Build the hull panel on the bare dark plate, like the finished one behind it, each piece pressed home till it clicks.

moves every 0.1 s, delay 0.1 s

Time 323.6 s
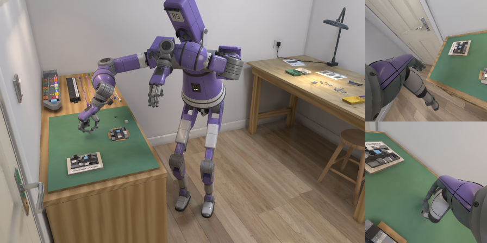C527 R390680578501600498413500451004t518534606i518559607m506544566r490542559e395627666 L473628558500600500531500595096t515512623i521394624m504394625r487393622e554598573

R555502505500508499500
R550502504500508499500
R542504503500507499500
R532506502500505499500
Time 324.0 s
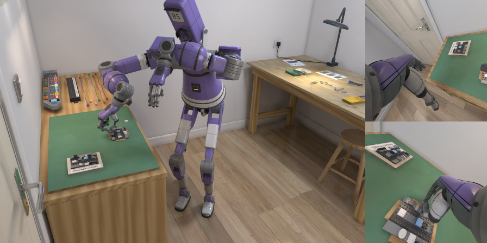C527 R412681581502600496407500462004t518534606i518559607m506544566r490542559e397630658 L473628558500600500531500595096t515512623i521394624m504394625r487393622e554598573

R520507502
R509506501
R502504500
R501502500
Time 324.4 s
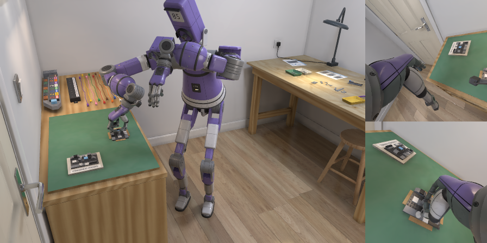C527 R422683582502600496406501467004t518534606i518559607m506544566r490542559e400633653 L473628558500600500531500595096t515512623i521394624m504394625r487393622e554598573

hold
R500500500
hold
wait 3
R500502500500501500500
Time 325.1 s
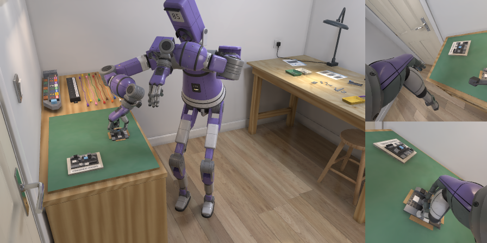C527 R422684582502600496406501466004t518534606i518559607m506544566r490542559e400633653 L473628558500600500531500595096t515512623i521394624m504394625r487393622e554598573

R500504501499502500500
R500504501
R500503500
hold
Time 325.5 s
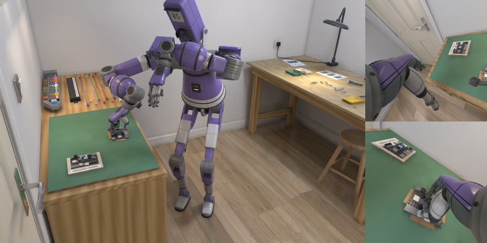C527 R422685582502600495405501468004t518534606i518559607m506544566r490542559e400634653 L473628558500600500531500595096t515512623i521394624m504394625r487393622e554598573

hold
R499501500
R498501500
R498501499
R498501499
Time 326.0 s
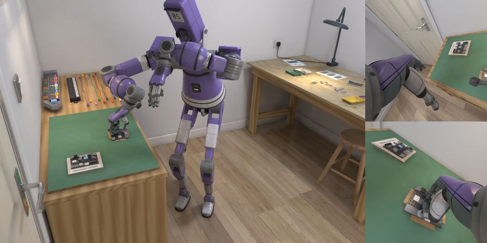C527 R422685582502600495405501468004t518534606i518559607m506544566r490542559e400634653 L473628558500600500531500595096t515512623i521394624m504394625r487393622e554598573

hold
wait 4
R499502500t502506497i501494498
R500502500t501507497
Rt500502499i500498499
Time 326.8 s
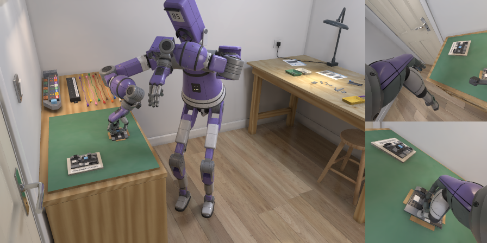C527 R421685581502600495405501468004t518534606i518559607m506544566r490542559e400634653 L473628558500600500531500595096t515512623i521394624m504394625r487393622e554598573

R500501500501500500500t500499500i500501500
R500498500503500501500t500498500i500502500
R501494499505500502500
Ri500502500m500500502r500499502
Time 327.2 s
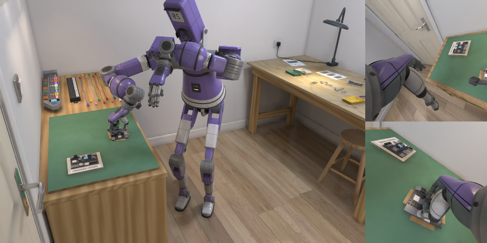C527 R421685582502600497405501468005t518533606i518560607m506544566r490542559e400634653 L473628558500600500531500595096t515512623i521394624m504394625r487393622e554598573

Rm500499505r500499504
Rm500499505r500499505
Rt500505501i500496501m500500506r500499505
hold
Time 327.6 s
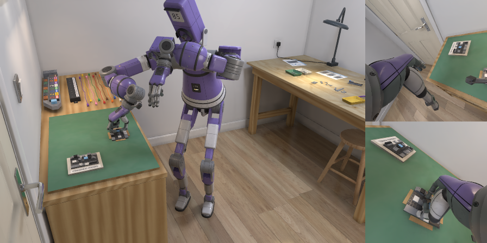C527 R421684582500600500405500468006t518532606i518562607m506543571r490541563e401634651 L473628558500600500531500595096t515512623i521394624m504394625r487393622e554598573

Rt500504500i500495500m500500502
Ri501494500
Rt500501500i501494500
Rt500501500i501495499
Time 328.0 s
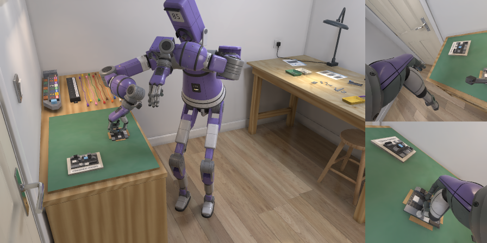C527 R422684581500600500405500468000t518537606i519556608m507544574r490540566e401634651 L473628558500600500531500595096t515512623i521394624m504394625r487393622e554598573

Rt500502500i500497499
Rt500504500
R501500501t500504500
R504502503t500505500
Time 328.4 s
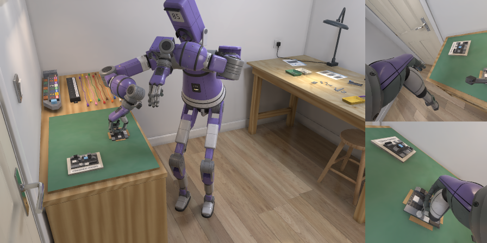C527 R422684581500600500405500468000t518538607i519552608m507543574r490540566e401634651 L473628558500600500531500595096t515512623i521394624m504394625r487393622e554598573

R505506503t500502498i500497498m500500499r500500499e500499499
R503511502i501496498m500500497r500500497
R502516501t501503498i501495498
R502520502t501504498i501495499m500500497
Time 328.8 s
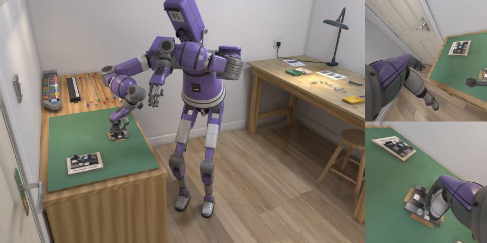C527 R423685582500600499405500468000t517540606i519551606m507544573r490540565e401634651 L473628559500600500531500595096t515512623i521394624m504394625r487393622e554598573

R502521502t501505499r500501498
R502521502i501494500m500500498
Rt500506499i500494500m500500498r500501498
hold
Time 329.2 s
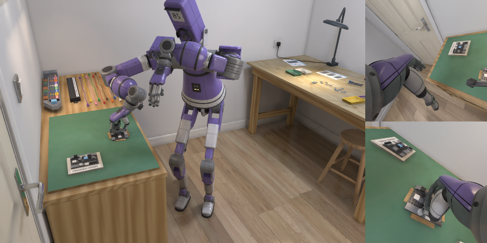C527 R422685582499600497405498469000t518540604i520551604m507544570r490541562e401634651 L473628559500600500531500595096t515512623i521394624m504394625r487393622e554598573

Rt501507498i501493499r500500499
R503514502t501506499i501494500
R503501502t501501501i500500502m500500502r500499502
R503493501t500494503i499509503m500499504r500499504
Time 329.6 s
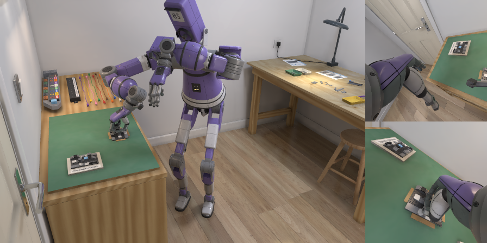C527 R422685582499600497405499468000t518540604i520551604m507544568r490541561e401634651 L473628559500600500531500595096t515512623i521394624m504394625r487393622e554598573

R501490500t499488502i497515502m500500505r500499505
R499487502500501500500
R498485504500502500500t500493501
R496484510500505500500t500498500
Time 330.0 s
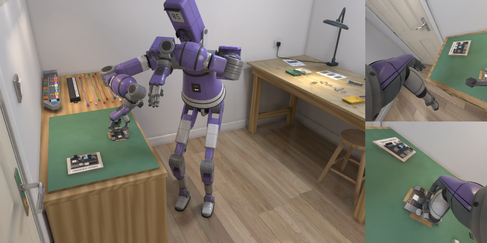C527 R423682583500600500405500468009t517530606i518564607m507543573r490540566e401633651 L473628558500600500531500595096t515512623i521394624m504394625r487393622e554598573

R492484518501510500500
R488488526500514500500e493488514
R486494530500516500500e492483516
R487498528501515500500e493484515
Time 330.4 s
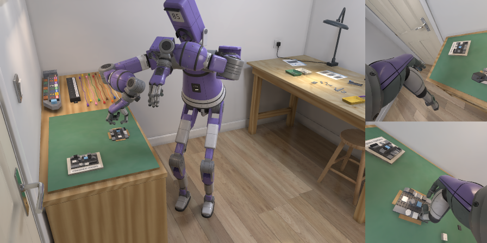C527 R420675589500600499402500481012t517528606i517566607m507544574r490540566e399630654 L473628558500600500531500595096t515512623i521394624m504394625r487393622e554598573

R490499521501511500500e495489512
R494500512500506500500e498494507
R497500505500503500500
hold
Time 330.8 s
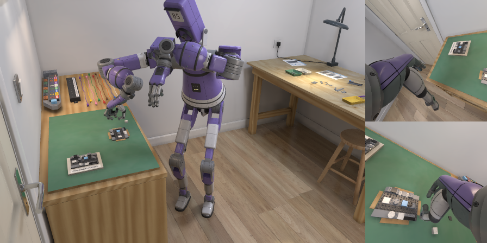C527 R416675598500600499400500497012t517528606i517566607m507544574r490540566e396625660 L473628558500600500531500595096t515512623i521394624m504394625r487393622e554598573

hold
R501501500
hold
hold
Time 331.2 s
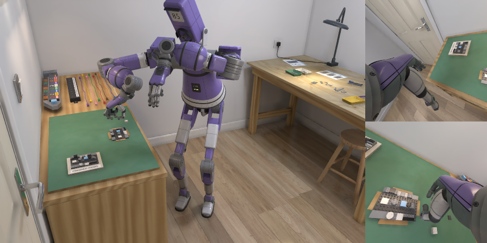C527 R415675599500600500400500498012t517528606i517566607m507544574r490540566e396625660 L473628558500600500531500595096t515512623i521394624m504394625r487393622e554598573

hold
R500497500t499494500i499506500
R500494500t499489501i499511500e500493498
R500489500t498486506i498515507e499489499
R500484500t498487510i499511509e498485500
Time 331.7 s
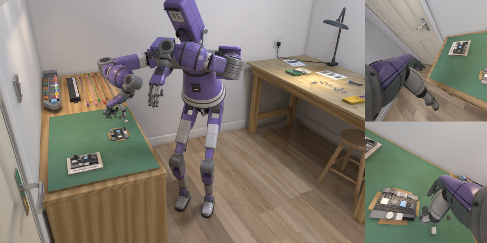C527 R416673599500600500400500497024t516520607i516574608m507544574r490540566e396624660 L473628558500600500531500595096t515512623i521394624m504394625r487393622e554598573

R500480500t498491508e499483499
R500477500i500504504e499483499
R500476500t500498502e499482500
R500477500e500482499
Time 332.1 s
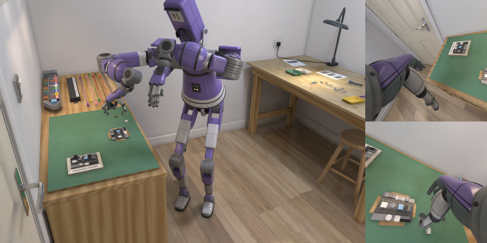C527 R416665599500600499400500497040t514509616i515585617m507544574r490540566e395617659 L473628558500600500531500595096t515512623i521394624m504394625r487393622e554597573

R499478500e501482499
R500482500e501485499
R500486500e500487501
R500491500e501491499
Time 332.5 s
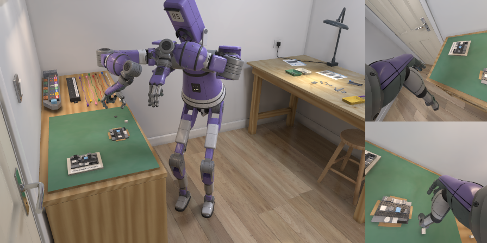C527 R415656599500600500400500498041t515509618i515585618m507544574r490540566e395610659 L473628558500600500531500595096t515512623i521394624m504394625r487393622e554598573

hold
hold
hold
hold
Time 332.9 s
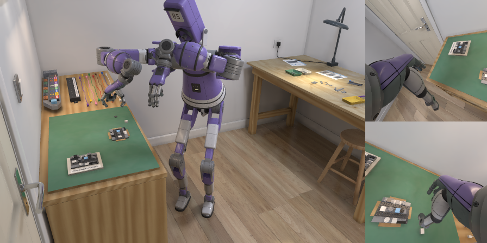C527 R415655599500600500400500498041t515509617i515585618m507544574r490540566e396608659 L473628558500600500531500595096t515512623i521394624m504394625r487393622e554598573

hold
hold
hold
hold
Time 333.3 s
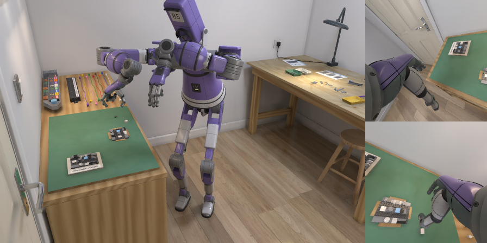C527 R415655599500600500400500498041t515509617i515585618m507544574r490540566e396608659 L473628558500600500531500595096t515512623i521394624m504394625r487393622e554598573

hold
hold
hold
hold
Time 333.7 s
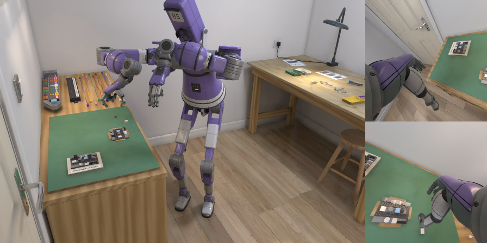C527 R415655599500600500400500498041t515509617i515585618m507544574r490540566e396608659 L473628558500600500531500595096t515512623i521394624m504394625r487393622e554598573

done
